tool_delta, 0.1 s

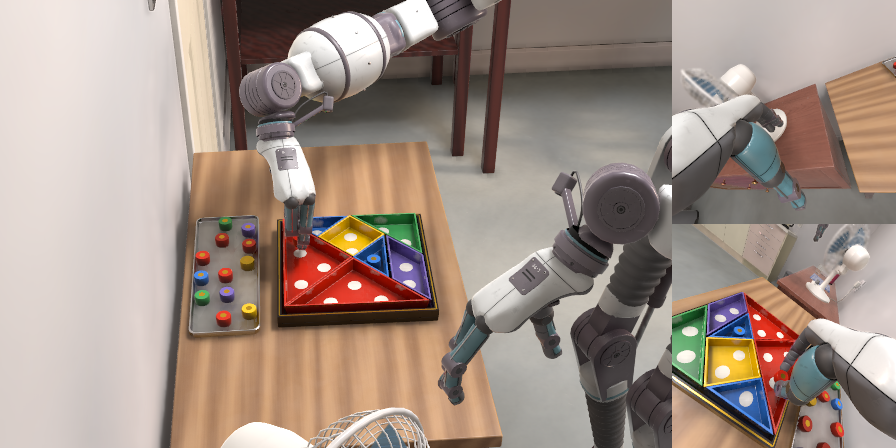R -80 1074 1381, 1 100 -4, 18 -4 -98, 8, tips 21 38 153, 24 77 155, 9 55 83. L 189 885 875, 0 100 0, 91 0 40, 119, tips 21 13 152, 30 -130 154, 6 -130 154. Base. Camera 1132, -1 61 79, 100 1 0

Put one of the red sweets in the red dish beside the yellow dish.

R500499514500501501492t501504499i501495499m500500501 L500500500t500500500 B500500500
